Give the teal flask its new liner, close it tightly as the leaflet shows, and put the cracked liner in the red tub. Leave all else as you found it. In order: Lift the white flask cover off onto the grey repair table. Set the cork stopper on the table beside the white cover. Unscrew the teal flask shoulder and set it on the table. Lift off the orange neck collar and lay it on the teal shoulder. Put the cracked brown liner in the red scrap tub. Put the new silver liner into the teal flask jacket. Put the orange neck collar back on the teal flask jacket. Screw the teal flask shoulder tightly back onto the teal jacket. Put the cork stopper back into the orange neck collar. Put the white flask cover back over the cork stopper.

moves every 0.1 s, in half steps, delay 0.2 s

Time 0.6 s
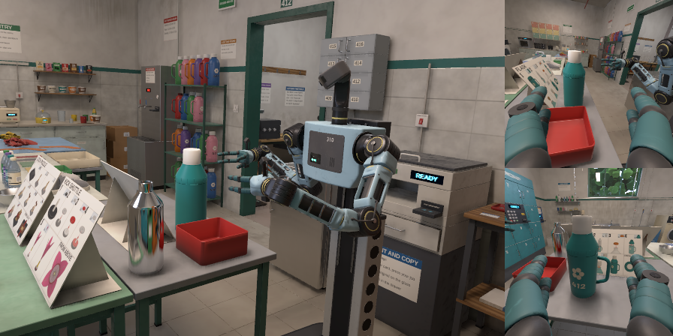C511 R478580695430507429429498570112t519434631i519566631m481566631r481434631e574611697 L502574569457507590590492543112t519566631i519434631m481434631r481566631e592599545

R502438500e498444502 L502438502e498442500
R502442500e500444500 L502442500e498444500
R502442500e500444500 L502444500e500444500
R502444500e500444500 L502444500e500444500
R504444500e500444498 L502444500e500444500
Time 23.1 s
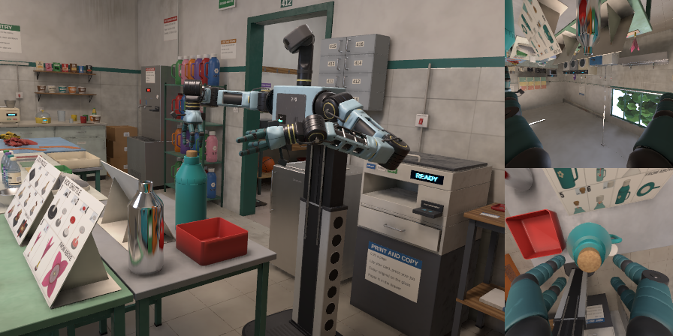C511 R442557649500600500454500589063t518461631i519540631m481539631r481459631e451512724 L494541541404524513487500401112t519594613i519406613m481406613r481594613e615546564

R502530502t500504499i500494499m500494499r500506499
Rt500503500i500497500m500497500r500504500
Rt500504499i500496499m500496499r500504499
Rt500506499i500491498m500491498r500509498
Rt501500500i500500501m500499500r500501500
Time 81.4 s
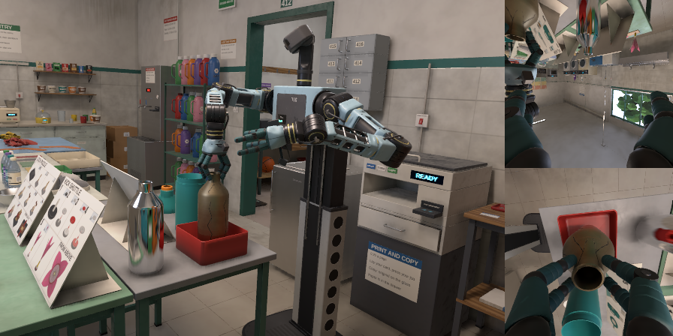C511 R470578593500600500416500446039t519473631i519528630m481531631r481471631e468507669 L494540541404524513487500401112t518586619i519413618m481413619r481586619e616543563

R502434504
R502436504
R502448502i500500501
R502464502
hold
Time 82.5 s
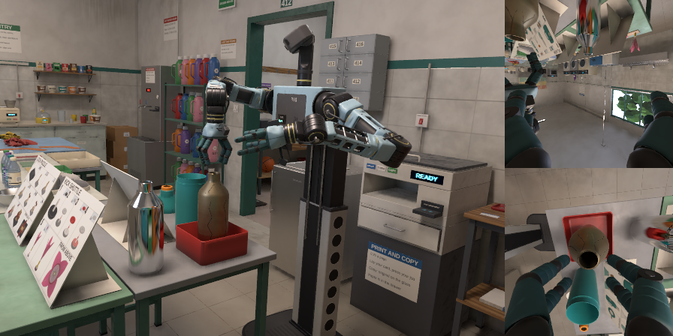C511 R470564593500600500416500446050t519466631i519533631m481534631r481466631e468501670 L494540541404524513487500401112t518586619i519413618m481413619r481586619e616543563

B497523526
B496532536
B495541545
B494548552
B493552558
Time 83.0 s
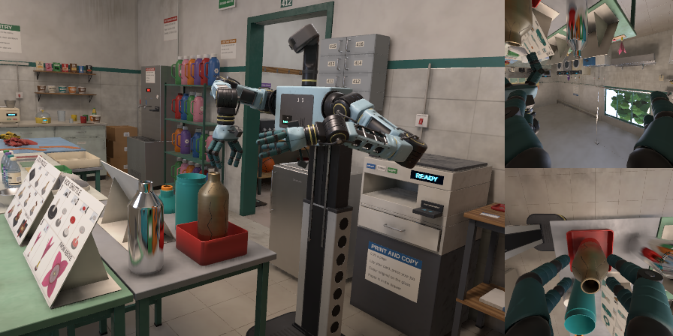C511 R483564578501600500421500439050t519466631i519533631m481534631r481466631e474501657 L511540528403525505495500400112t518586619i519413618m481413619r481586619e629543561

B493555561
B492556563
B492556563
B492554561
B494550556
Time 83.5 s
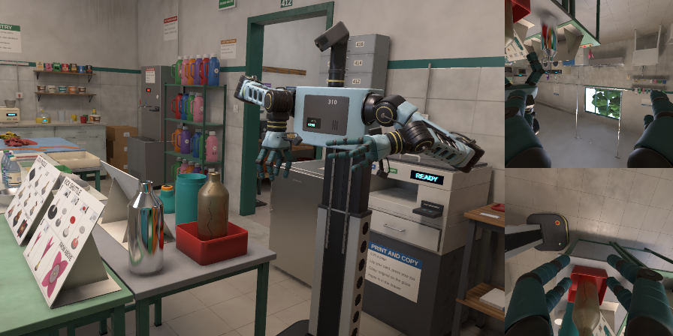C511 R525564541500600501436501423050t519466631i519533631m481534631r481466631e498501618 L564541498404524484517501401112t518586619i519413618m481413619r481586619e669544556

B495544549
B496537541
B496529532
B498520522
B499510511
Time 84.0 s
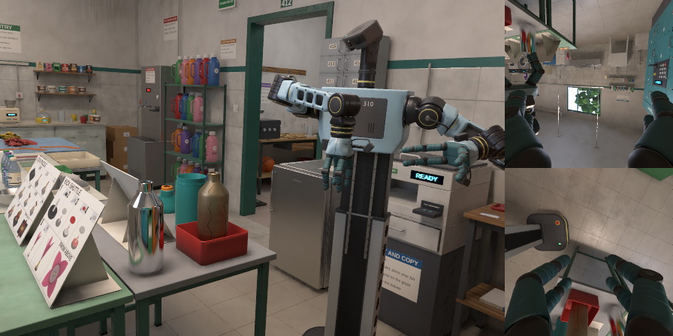C511 R566564518500600501451500413050t519466631i519533631m481534631r481466631e526501588 L612541483409524467534501406112t518586619i519413618m481413619r481586619e707543559

hold
hold
hold
hold
hold
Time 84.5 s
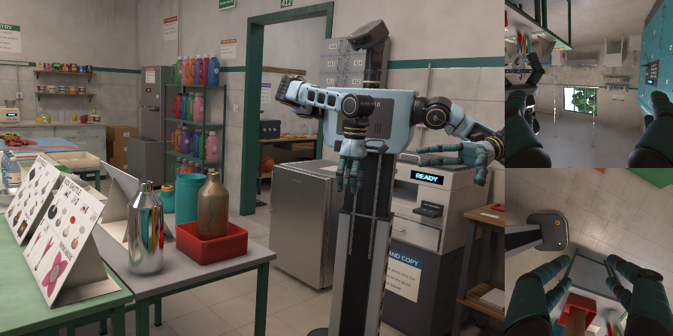C511 R571564516500600500453500412050t519466631i519533631m481534631r481466631e533501582 L618540482410525464537500407112t518586619i519413618m481413619r481586619e715543561

hold
hold
hold
hold
B503500500
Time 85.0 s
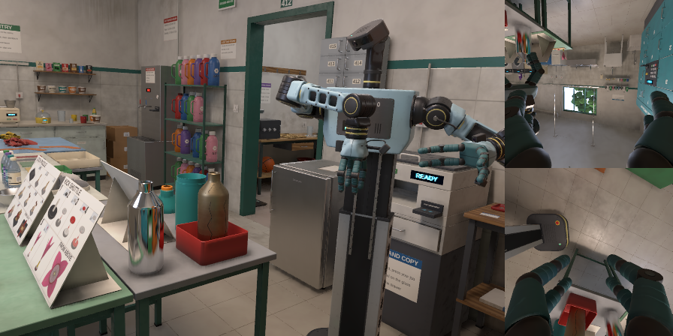C511 R573564516500600500453500412050t519466631i519533631m481534631r481466631e533501582 L619540482410524464537500407112t518586619i519413618m481413619r481586619e714543561

B510501500
B520502500
B530502501
B539502501
B545503501
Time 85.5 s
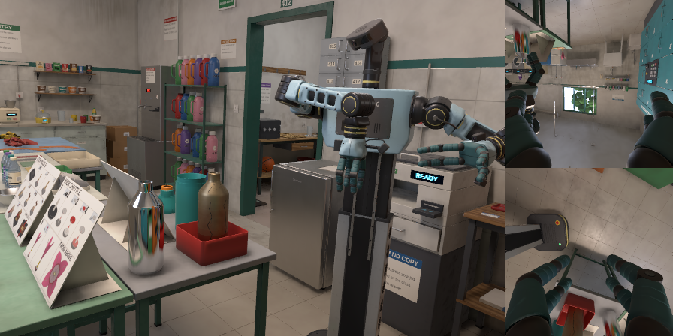C511 R571563512500600500453500412050t519466631i519533631m481534631r481466631e532501578 L618540478410524464537500407112t518586619i519413618m481413619r481586619e713543557

B550504500
B553504500
B554504501
B553504501
B550504501
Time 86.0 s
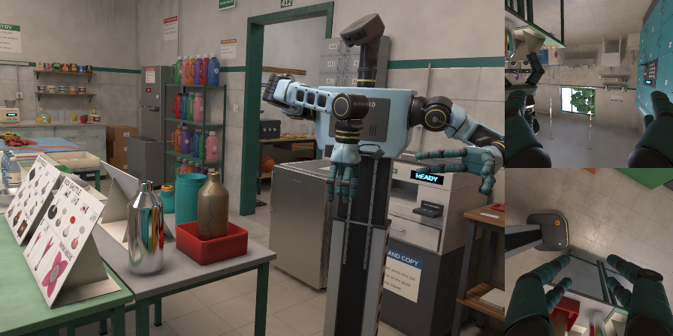C511 R560564488500600500453500412050t519466631i519533631m481534631r481466631e522501556 L607540454410525464537500407112t518586619i519413618m481413619r481586619e703543536

B546503501
B540503501
B532502500
B522502500
B513501500
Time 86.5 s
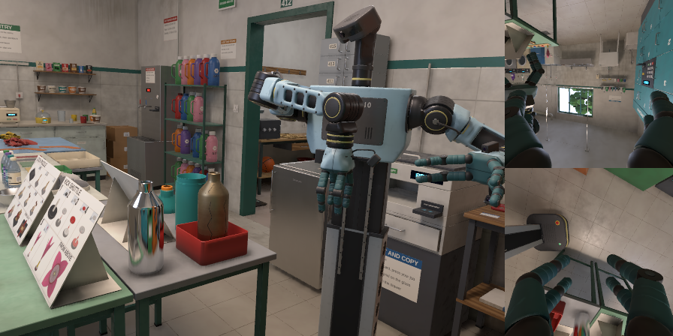C511 R550564465500600501454501411050t519466631i519533631m481534631r481466631e511501533 L597541432410525464538500407112t518586619i519413618m481413619r481586619e693543514

hold
hold
hold
hold
hold
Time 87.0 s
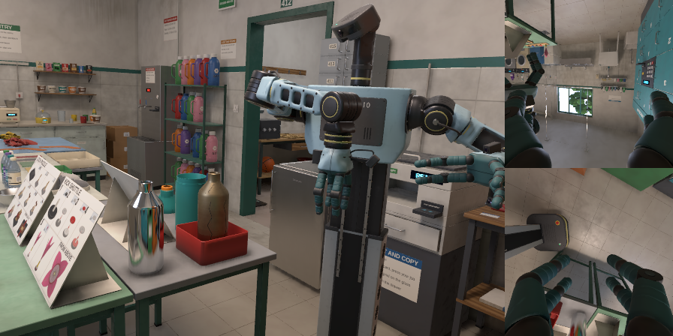C511 R549564462500600500454500411050t519466631i519533631m481534631r481466631e509501528 L596540428410524464538500407112t518586619i519413618m481413619r481586619e690544508

hold
L500498502
hold
hold
hold
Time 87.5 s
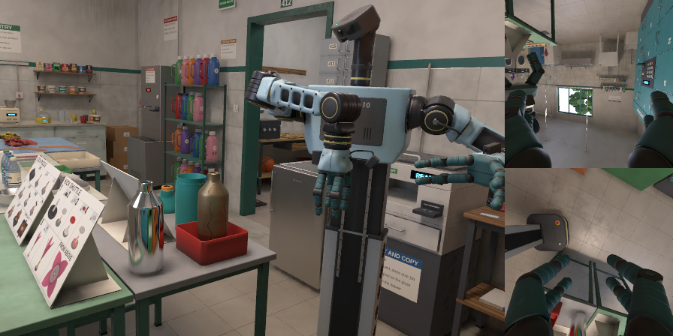C511 R548564462500600501454500411050t519466631i519533631m481534631r481466631e509501527 L595540428410525464538500407112t518586619i519413618m481413619r481586619e690543508

hold
hold
R478500518498506500500
R456498534494512501500
R426498557492522501500
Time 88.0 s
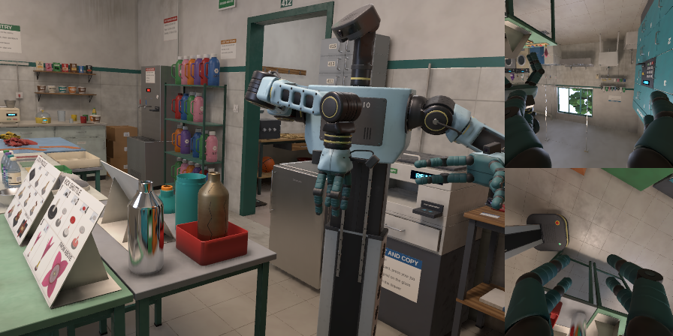C511 R548564462500600500454500411050t519466631i519533631m481534631r481466631e509501527 L595540428410524464538500407112t518586619i519413618m481413619r481586619e690543508

R402498573490528501500
R387500585488534501500
R382500589488536503500
R382502591488536503500
R382500589488536503500e412484610
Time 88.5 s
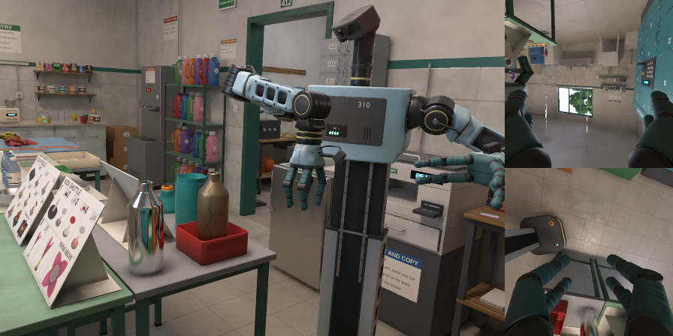C511 R532564473499600493439494421050t519466631i519533631m481534631r481466631e492497537 L595540428410524464538500407112t518586619i519413618m481413619r481586619e690543508

R380502590488536503500
R380500588488538503500
R378500590490538503500
R378500590490538501500
R378502590492538501500
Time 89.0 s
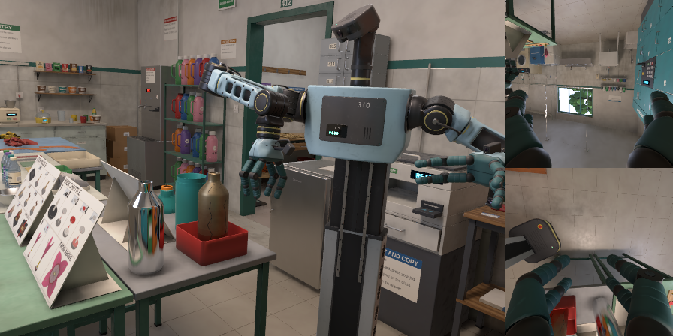C511 R507564490494599484422485440050t519466631i519533631m481534631r481466631e473495561 L596540428410524464538500407112t518586619i519413618m481413619r481586619e690544508

R380502588494536499500
R380502588498536498500e482530621
R379502586500536498500e493526612
R379500586504538496500e500528600
R379500586507538495500
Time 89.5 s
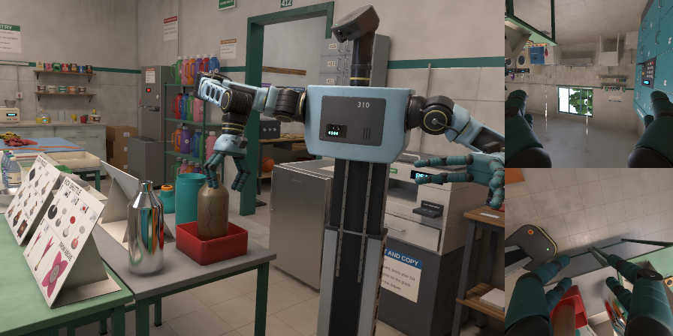C511 R483564507490598481409484462050t519467631i519533631m481534631r481466631e464500587 L595540428410524464538500407112t518586619i519413618m481413619r481586619e690544508

R379500586509538493500
R379502586509538491500
R379502586511538491500
R378502588511538491500
R378502588511536491500
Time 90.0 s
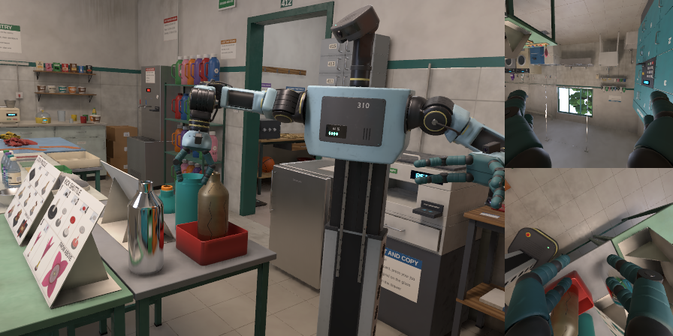C511 R458565524491599487401490487050t519467631i519533631m481534631r481466631e464507606 L595540428410524464538500407112t518586619i519413618m481413619r481586619e690544508

R378500588511536491500
R381500584511536491500
R387500581511534493500
R402500571509530493500
R420500560509524495500
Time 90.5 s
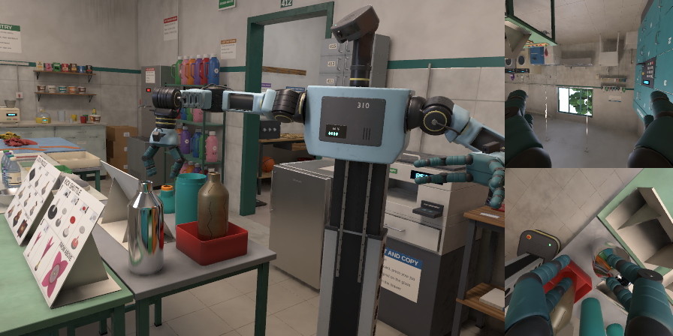C511 R434565541497600495401498511050t519467631i519533631m481534631r481466631e466511614 L595540428410524464538500407112t518586619i519413618m481413619r481586619e690544508

R441500544506518497500
R461498530504512498500
R478498518502508500500
hold
hold
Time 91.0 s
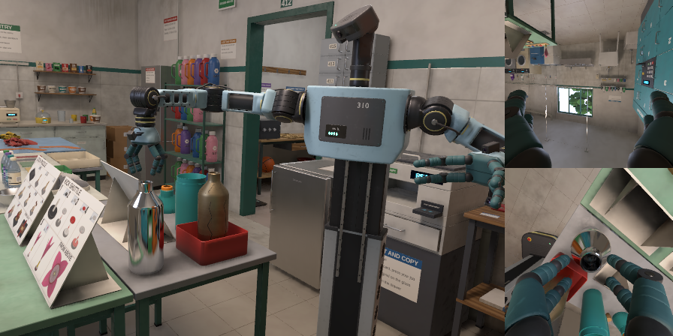C511 R420566551501600499403501525050t519467631i519533631m481534631r481466631e466511612 L595540428410525464538500407112t518586619i519413618m481413619r481586619e690544508

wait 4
R504498500
hold
hold
hold
R504514502t500505500i500495500m500495500r500505501e502494496
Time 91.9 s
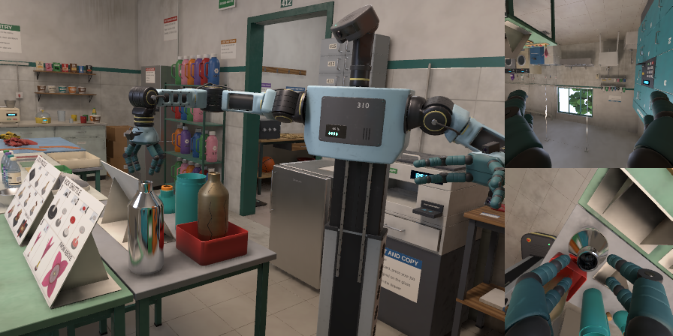C511 R419565551500600500404500527050t519467631i519533631m481534631r481466631e466511612 L595540428410525464538500407112t518586619i519413618m481413619r481586619e690544508

R504530502
R506548505t500505500i500494500m500495500r500505500
R506556505t500501500i500499500m500498500r500502500
R504556504t500507498i500490498m500490498r500510498
R502548502t500502500i500498500m500497500r500503500
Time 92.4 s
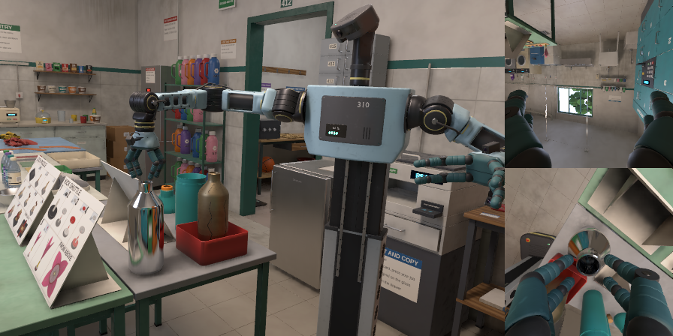C511 R420570551500600500404500527040t519471632i519528632m481529631r481471631e466510612 L595540428410525464538500407112t518586619i519413618m481413619r481586619e690543508

R502532502t500507498i500490497m500491498r500509498
Rt500499500i500502500m500502500r500498500
hold
Rt500497501m500504501r500496501
Rm500502501r500498501
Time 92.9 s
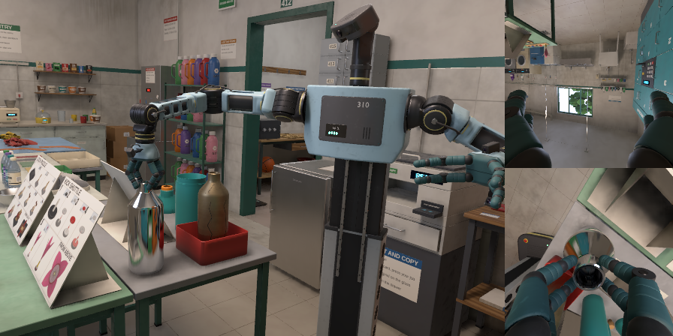C511 R420578551500600500404500527030t519476630i519522630m481524630r481476630e466511612 L595540428410525464538500407112t518586619i519413618m481413619r481586619e690543508

hold
Rt500505500i500496500m500495500r500505500
R502500502
Rt500505500m500495500r500505500
Rt500505500i500496500m500498500r500505500
R502498500t500505500i500496500m500501500r500499500
Rt500499500i500499500r500499500
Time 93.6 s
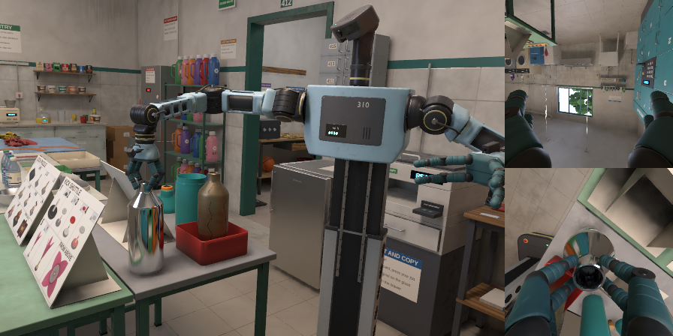C511 R420579551500600500404500527026t519479631i519522631m481523631r481477631e466511612 L595540428410525464538500407112t518586619i519413618m481413619r481586619e690543508

R502498502t500508497i500487496m500485495r500514495
R502498502t500515494i500477491m500473490r500526490
Rt500517493i500475489m500472489r500527489
Rm500474489
R502486500
R504466500
R508436497t499516494i500476489m500473488r500527488
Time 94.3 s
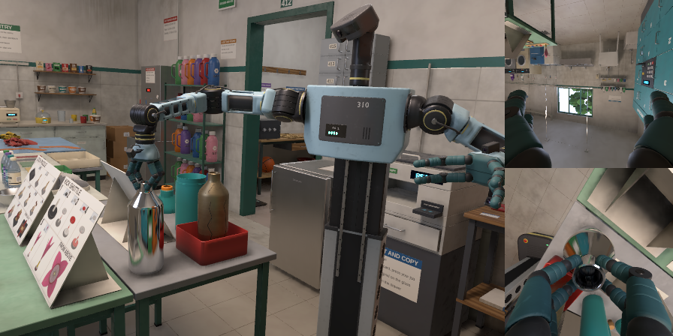C511 R420579551500600500404500527019t519483630i519518630m481520631r481480631e466511612 L595540428410525464538500407112t518586619i519413618m481413619r481586619e690543508

R519408492t499518492i500473486m500470485r500530485
R530386485t499520491i500470484m500467483r500533483
R538374478t499521490i500468482m500465481r500535481
R545370472
R547372471
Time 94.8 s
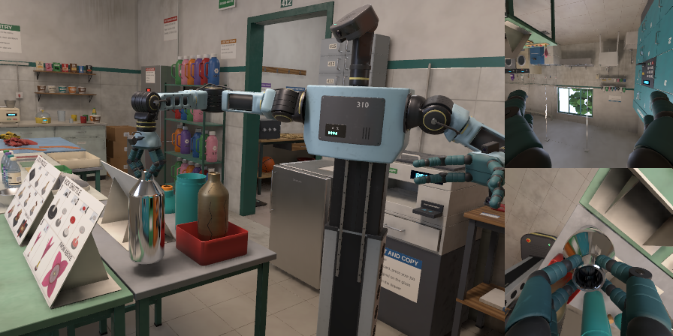C511 R421567550500600499404500527018t520483630i519518630m481520631r481480631e466511613 L595540428410525464538500407112t518586619i519413618m481413619r481586619e690543508

R549372471
R549372471e497458472
R551372471
R551372469
R551372469
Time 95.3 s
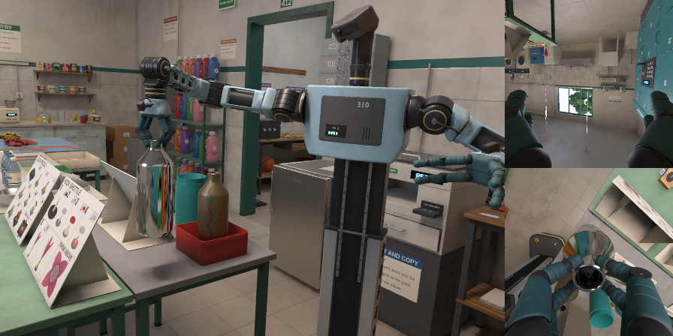C511 R430541544500600499404500527017t520484629i519517630m481520631r481480631e465506610 L595540428410525464538500407112t518586619i519413618m481413619r481586619e690543508

R549372469e505436452
R549374471e514420457
R547380473e524408462
R542392478e531408467
R536408484e533420473
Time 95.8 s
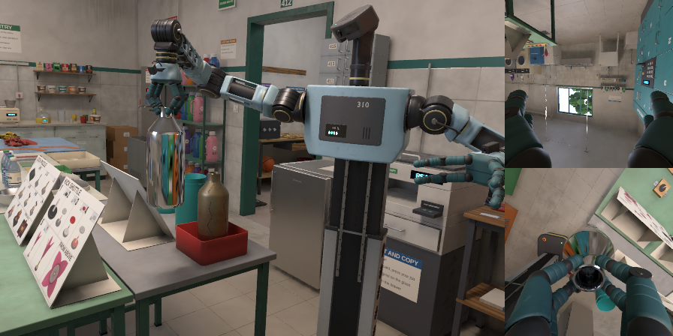C511 R440516538500600500404500527017t520484629i519517630m481520631r481480631e466494602 L595540428410525464538500407112t518586619i519413618m481413619r481586619e690543508

R527428489e528436477
R519448492e522454482
R513468495e515470487
hold
R504492500
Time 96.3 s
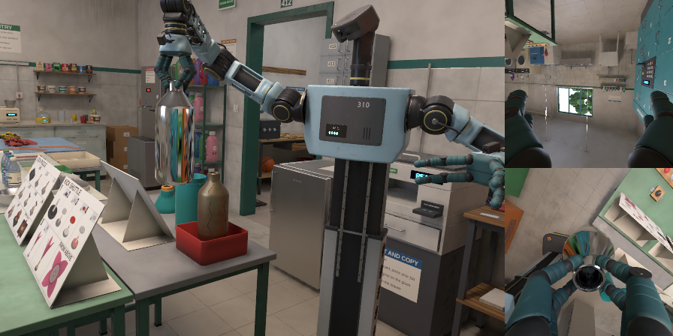C511 R446499534500600500404500527017t520484629i519517630m481520631r481480631e472479597 L595540428410525464538500407112t518586619i519413618m481413619r481586619e690543508

hold
hold
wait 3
R504498504
hold
hold
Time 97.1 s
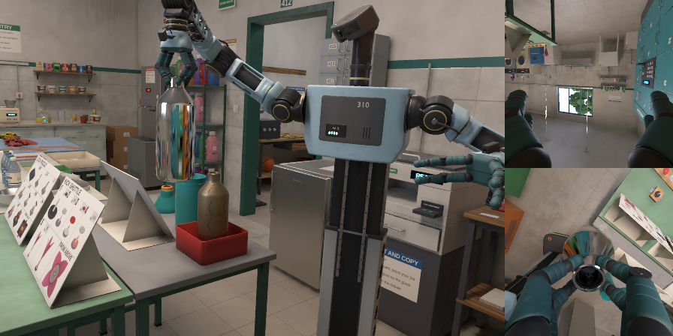C511 R447497533500600500404500527017t520484629i519517630m481520631r481480631e473477597 L595540428410525464538500407112t518586619i519413618m481413619r481586619e690543508

hold
B499500499
B492502492
B479505478
B464509463
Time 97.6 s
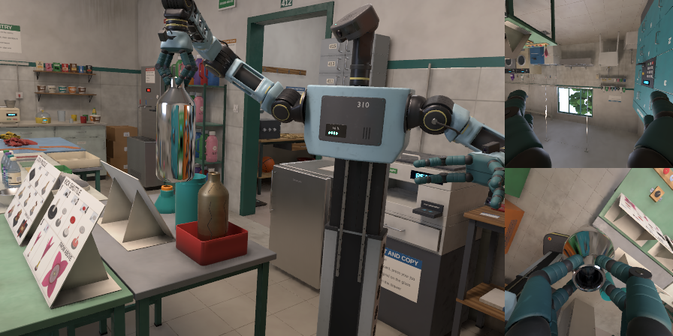C511 R447498534500600500404500527017t520484629i519517630m481520631r481480631e473477597 L595540428410525464538500407112t518586619i519413618m481413619r481586619e690543508

B452512451
B444514443
B441515440
B444514442
B451512449
